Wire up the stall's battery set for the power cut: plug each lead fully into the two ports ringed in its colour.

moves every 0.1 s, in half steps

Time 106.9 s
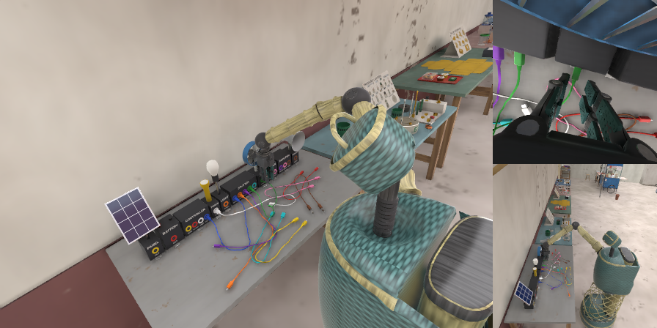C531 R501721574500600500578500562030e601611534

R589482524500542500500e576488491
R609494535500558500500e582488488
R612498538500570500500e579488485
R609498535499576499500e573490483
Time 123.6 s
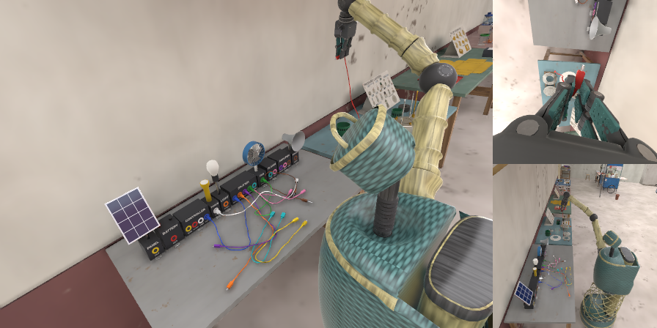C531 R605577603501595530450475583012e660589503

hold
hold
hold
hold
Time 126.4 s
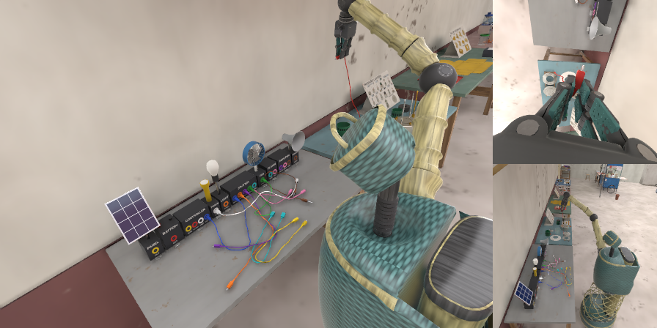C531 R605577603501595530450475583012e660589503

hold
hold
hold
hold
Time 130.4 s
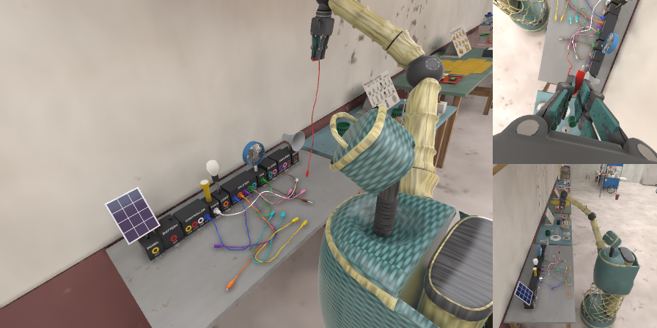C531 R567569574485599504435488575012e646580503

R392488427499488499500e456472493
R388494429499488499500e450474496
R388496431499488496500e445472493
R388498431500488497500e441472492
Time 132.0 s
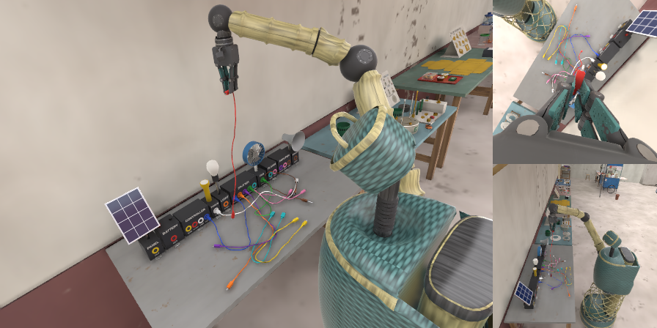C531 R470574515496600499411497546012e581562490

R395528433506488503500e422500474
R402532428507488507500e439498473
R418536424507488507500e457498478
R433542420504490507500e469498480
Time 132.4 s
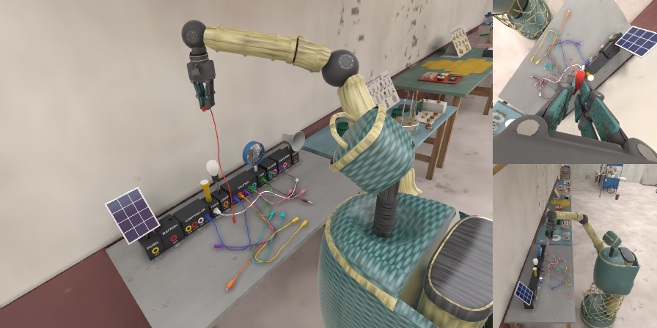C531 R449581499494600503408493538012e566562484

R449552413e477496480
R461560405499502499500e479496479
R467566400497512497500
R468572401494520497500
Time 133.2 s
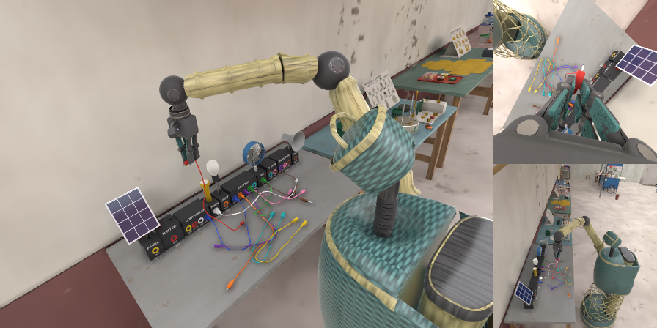C531 R433613459496600502416496554012e555559472

R481598419497522500500e470500470
R483598418499522499500e464500465
R484596417499522499500
R484594419499522499500
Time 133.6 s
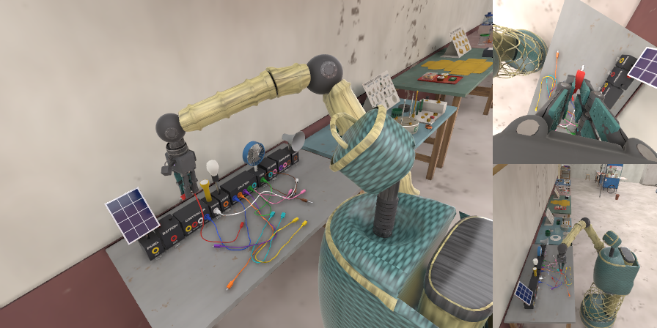C531 R429635440498600501426497568012e547559464

R488590424499522499500
R490582431497526500500
R488564449499542501500
R490546470499560501500
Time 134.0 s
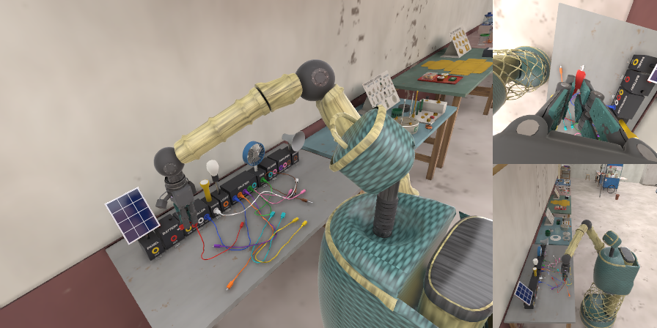C531 R427653426499600501445499583012e539559452

R491530489499570501500e484492445
R492522500500576500500e486498466
R490520510500576500500e486504483
R489524514499574501500e486508500
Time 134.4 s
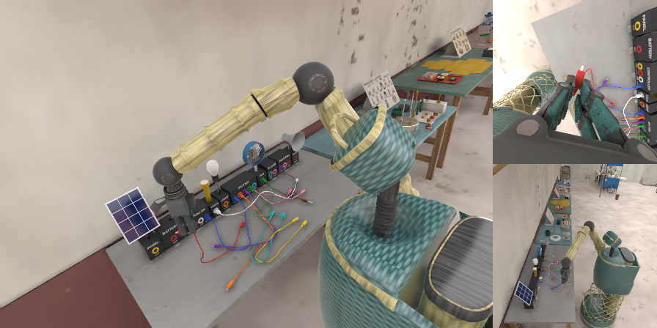C531 R425659425499600501498499600012e536558444

R486532520500570500500e480512503
R482542533500562500500e473522516
R473562547500546500500e463534526
R466580562500530500500e452542526
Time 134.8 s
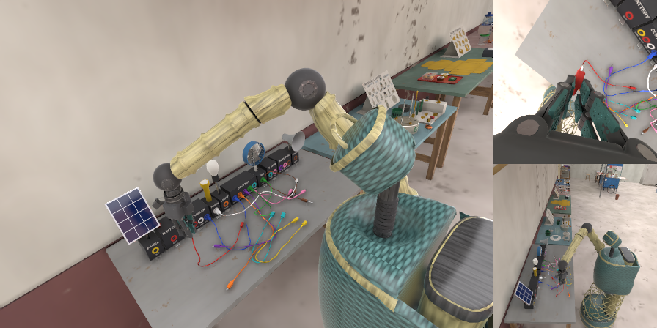C531 R420669432500600500543500590012e529563447

R459590570500522500500e445554536
R457594570500520500500e444566554
R455596571501520501500e445568547
R454596572501520501500e444568531
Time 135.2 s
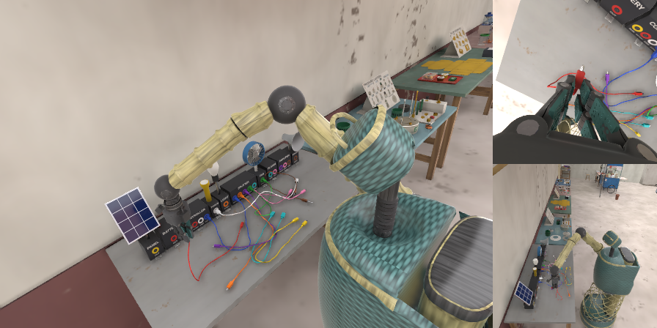C531 R411690447501600499557500582012e517577457

R452598568501522501500e444572523
R451598564501522501500e444574520
R451600564501520501500e444580517
R451598564503520503500e448586522
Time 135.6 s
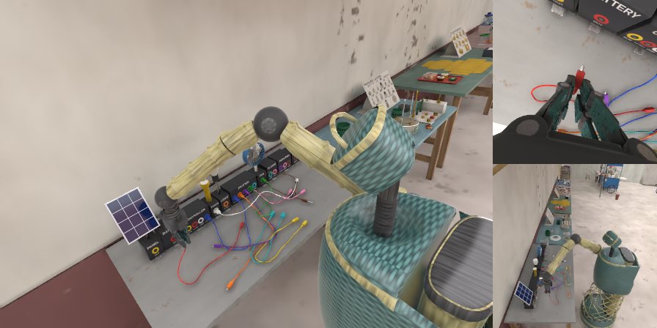C531 R400712462501600499570500571012e504595462

R454584558503516503500e462592544
R456566553501510501500e476594561
R466542543e485570544
R478522528e490540518
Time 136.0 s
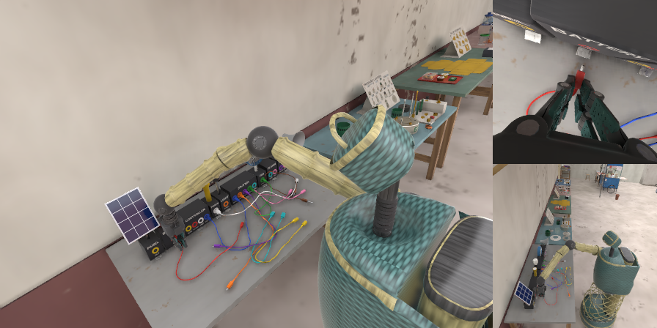C531 R391727473501600499576500565012e497614472

R489506511e494518506
hold
hold
hold
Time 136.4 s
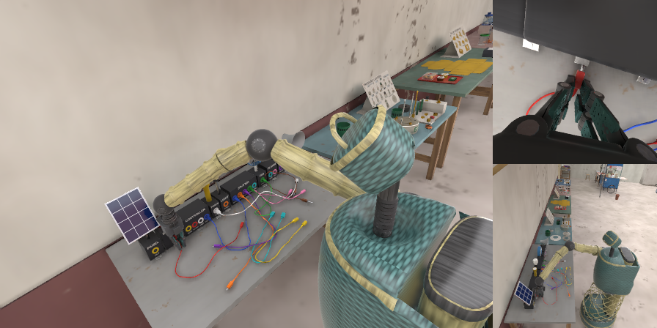C531 R389728475500600500576500565012e497616473

hold
R500500500
hold
hold
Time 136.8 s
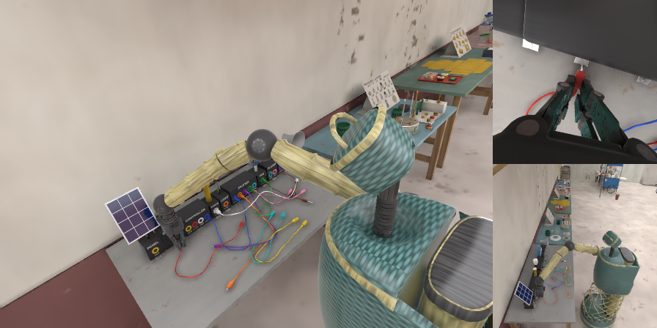C531 R389728475500600500576500565012e497616473

hold
hold
R500498500
R497496503
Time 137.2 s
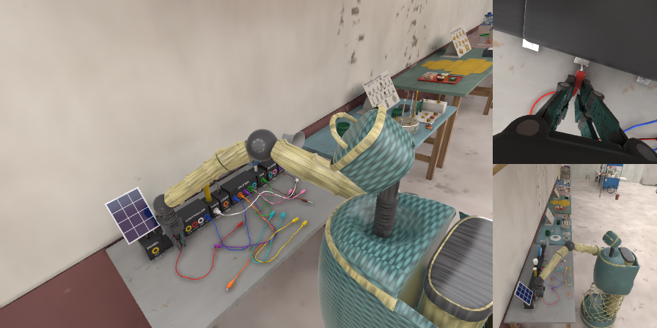C531 R389728475500600500576500565012e497616473

R496494507
R494496509
R493498507
R493500507
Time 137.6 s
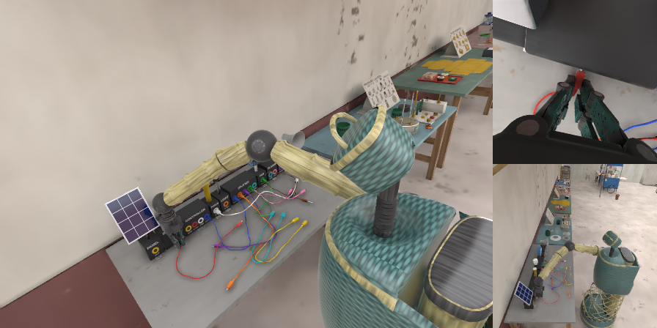C531 R388727477501600500576500565012e496617473

R493500507
R493498507
R494500509
R493500510501500501500
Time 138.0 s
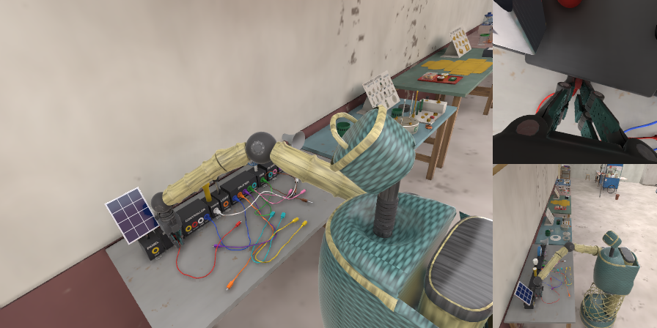C531 R387727478501600500576500565012e495619473

R490500513
R489500514
R487500516
R486500517
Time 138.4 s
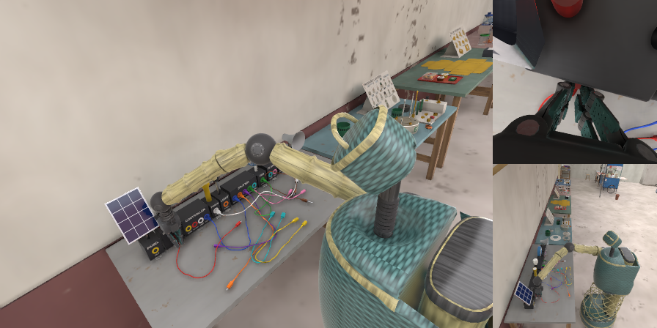C531 R386727479501600499576499565012e495620473

R486500517
R485500518
R482500521
R499502501503500503500
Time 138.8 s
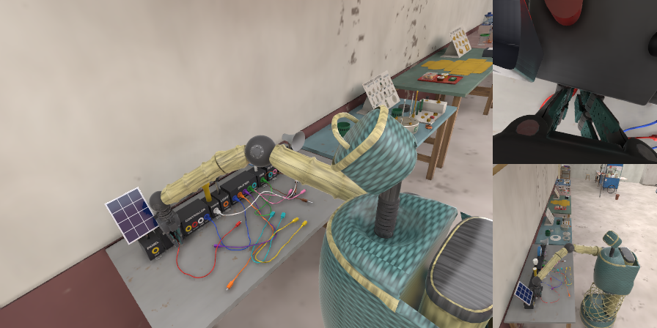C531 R386727479503600498576499565012e494622473

hold
hold
hold
hold
hold
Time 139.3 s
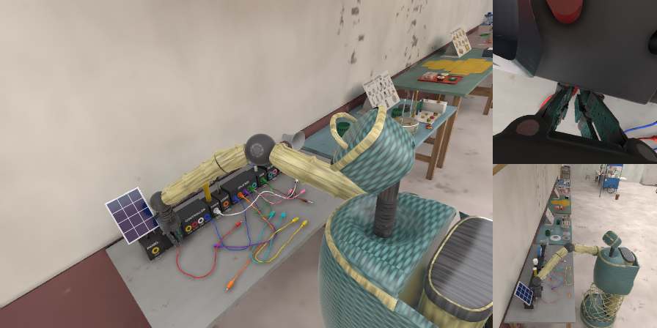C531 R386727479502600499576499565012e495620473

R500500503501500504500
hold
hold
hold
R497500503
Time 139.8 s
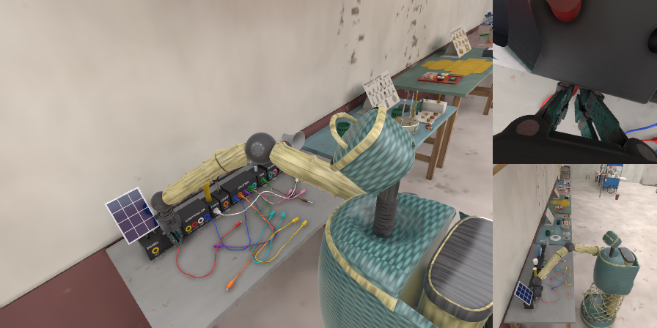C531 R386727479500600500576500565012e495619473

hold
hold
R500500500500500500500
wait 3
R500500500500500500512
hold
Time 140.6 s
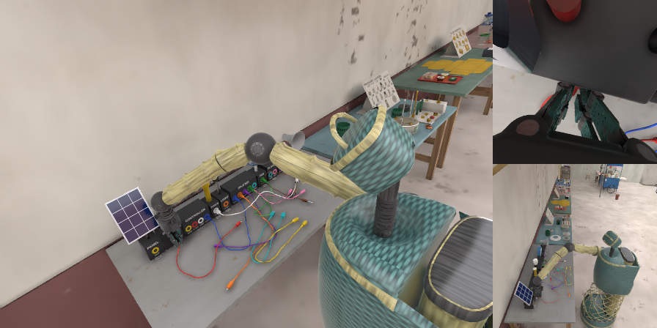C531 R386727479500600500576500565012e495619473

hold
R500500500
R501492499
R506476494
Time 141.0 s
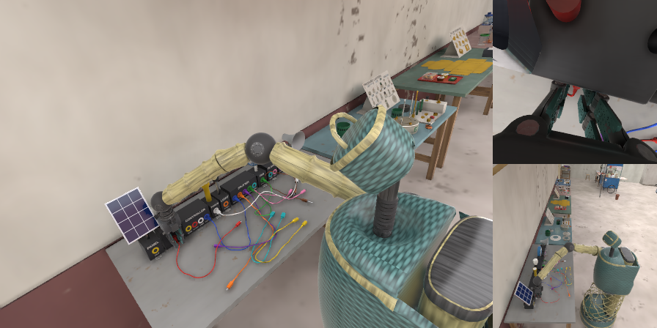C531 R386727479500600500576500565024e495619473

R517462494501504501507
R537462500501512501500
R559470508500524500500
R584484524499542499500
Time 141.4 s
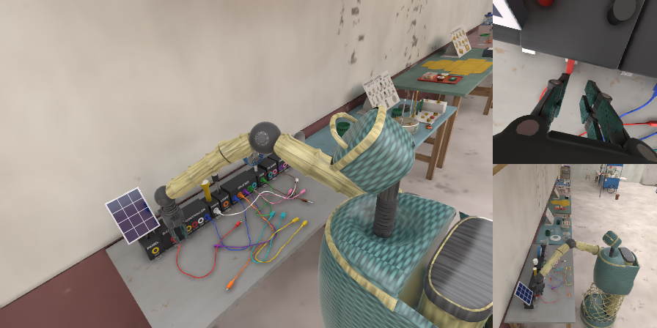C531 R394720479499600500582500557031e501608473

R598494535500558500500e555426512
R601498538500568500500e554430505
R598498535499572499500e548436494
R594498533500574497500e541442487
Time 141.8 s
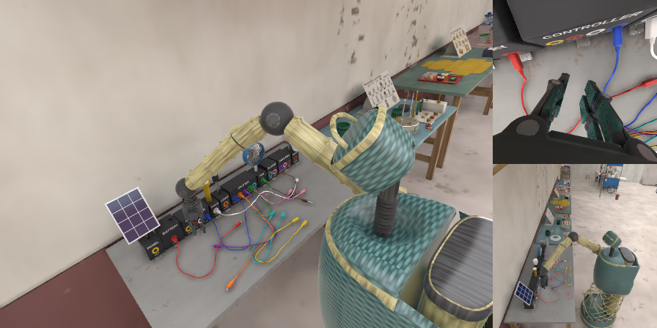C531 R415719487499600500599501512031e513592474

R592500535501572499500
R596504536500572500500
R596508536499568499500
R596516536499562499500
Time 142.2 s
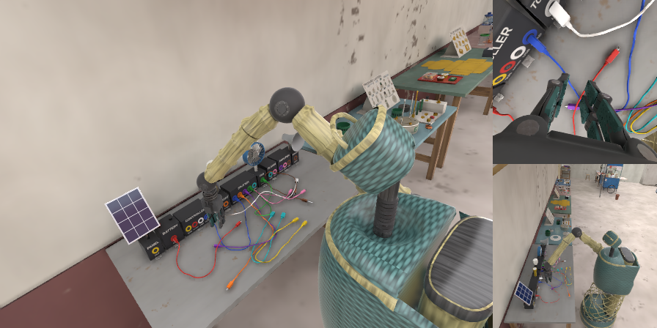C531 R436720495499600500591500459031e521580470

R591522533501550499500e525474494
R567520524501530499500
R537514514501514499500
R514508506
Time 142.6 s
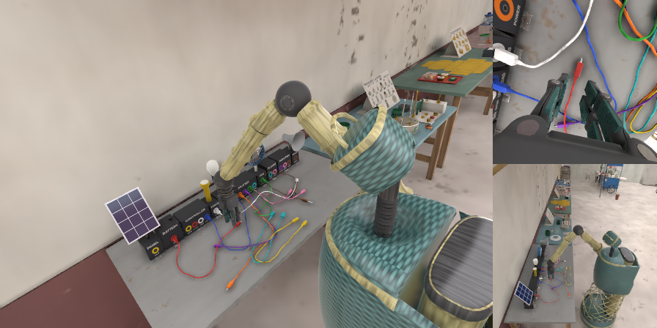C531 R451724500499600500577501436031e526576470

hold
hold
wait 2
R500500500
hold
